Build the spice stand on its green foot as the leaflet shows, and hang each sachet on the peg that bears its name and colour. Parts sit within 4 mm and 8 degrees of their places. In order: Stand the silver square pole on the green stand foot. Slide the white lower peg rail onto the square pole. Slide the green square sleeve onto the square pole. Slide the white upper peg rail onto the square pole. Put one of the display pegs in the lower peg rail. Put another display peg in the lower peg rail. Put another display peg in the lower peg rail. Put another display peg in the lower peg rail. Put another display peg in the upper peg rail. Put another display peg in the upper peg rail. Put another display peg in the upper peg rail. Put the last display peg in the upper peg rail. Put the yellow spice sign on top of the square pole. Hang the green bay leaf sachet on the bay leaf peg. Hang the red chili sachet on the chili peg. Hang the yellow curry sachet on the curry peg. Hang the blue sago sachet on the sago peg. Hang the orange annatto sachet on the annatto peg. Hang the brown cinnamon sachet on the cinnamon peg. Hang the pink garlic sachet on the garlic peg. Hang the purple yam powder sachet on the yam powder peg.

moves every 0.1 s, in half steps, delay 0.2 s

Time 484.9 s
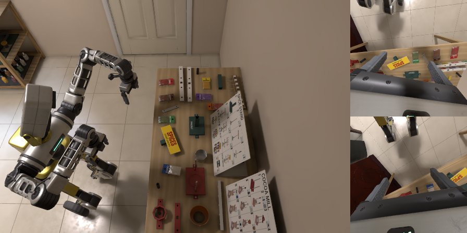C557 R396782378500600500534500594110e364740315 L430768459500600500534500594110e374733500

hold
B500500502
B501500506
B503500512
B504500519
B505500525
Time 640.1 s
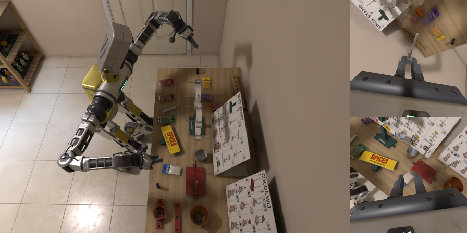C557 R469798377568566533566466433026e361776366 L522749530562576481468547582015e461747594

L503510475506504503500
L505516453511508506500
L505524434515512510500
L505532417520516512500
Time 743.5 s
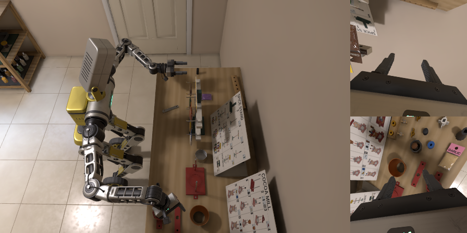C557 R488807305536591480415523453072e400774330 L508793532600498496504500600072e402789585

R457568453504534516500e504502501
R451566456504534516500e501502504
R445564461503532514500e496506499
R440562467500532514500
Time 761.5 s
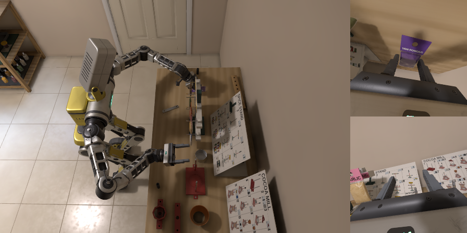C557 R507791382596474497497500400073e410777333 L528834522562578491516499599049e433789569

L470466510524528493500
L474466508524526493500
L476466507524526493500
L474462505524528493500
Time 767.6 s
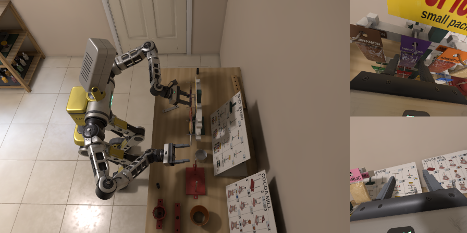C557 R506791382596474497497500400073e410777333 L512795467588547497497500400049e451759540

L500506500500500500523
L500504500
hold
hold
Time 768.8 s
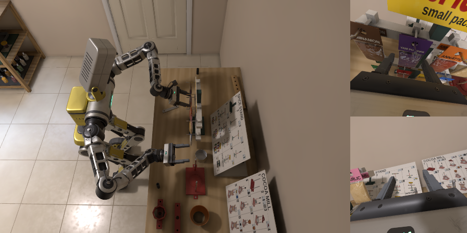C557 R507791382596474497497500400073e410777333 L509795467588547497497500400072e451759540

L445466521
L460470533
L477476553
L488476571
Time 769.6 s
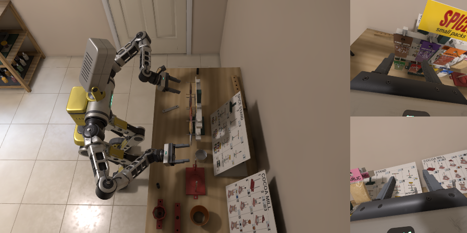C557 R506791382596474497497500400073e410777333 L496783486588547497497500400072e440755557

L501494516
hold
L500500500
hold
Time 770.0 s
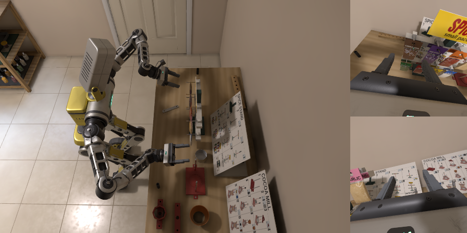C557 R506791382596474497497500400073e410777333 L495781493588547497497500400072e433756565

hold
hold
hold
hold
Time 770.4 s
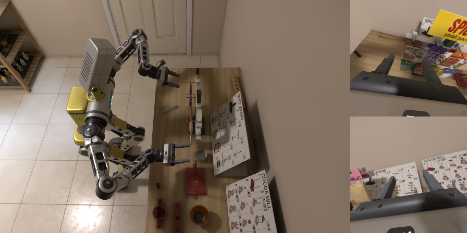C557 R506791382596474497497500400073e410777333 L495781493588547497497500400072e433756565

hold
hold
hold
hold
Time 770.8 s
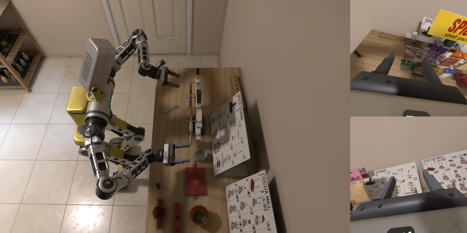C557 R506791382596474497497500400073e410777333 L495781493588547497497500400072e433756565

done
